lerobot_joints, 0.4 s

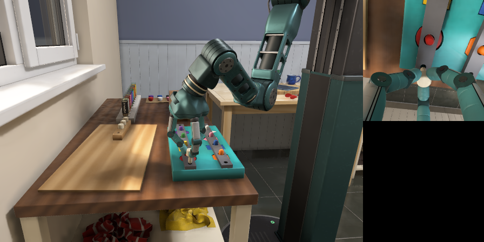R joints -42 22 103 -34 -102 -132, 431 243 886, -3 2 -100, -94 34 4, 13, tips 0 -12 151, 12 7 152, -16 9 151. Torso joints 668. Base. Camera 517 827 1154, -10 -95 -31, -99 11 1
{"j1.pos": -42.0, "j2.pos": 21.5, "j3.pos": 103.5, "j4.pos": -33.5, "j5.pos": -102.2, "j6.pos": -132.0, "grip.pos": 9, "thumb_x.pos": 0.0, "thumb_y.pos": -12.3, "thumb_z.pos": 150.8, "index_x.pos": 11.9, "index_y.pos": 6.8, "index_z.pos": 151.5, "middle_x.pos": -16.2, "middle_y.pos": 9.3, "middle_z.pos": 151.3, "t1.pos": 668.3, "forward.pos": 0.0, "left.pos": 0.0, "turn_left.pos": 0.0}

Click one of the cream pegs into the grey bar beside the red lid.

{"j1.pos": -41.8, "j2.pos": 21.0, "j3.pos": 102.0, "j4.pos": -32.9, "j5.pos": -100.9, "j6.pos": -131.1, "grip.pos": 28, "thumb_x.pos": 0.0, "thumb_y.pos": 21.8, "thumb_z.pos": 124.8, "index_x.pos": -31.2, "index_y.pos": -15.2, "index_z.pos": 105.6, "middle_x.pos": 27.6, "middle_y.pos": -15.5, "middle_z.pos": 107.0, "t1.pos": 668.3, "forward.pos": 0.1, "left.pos": 0.0, "turn_left.pos": 0.0}
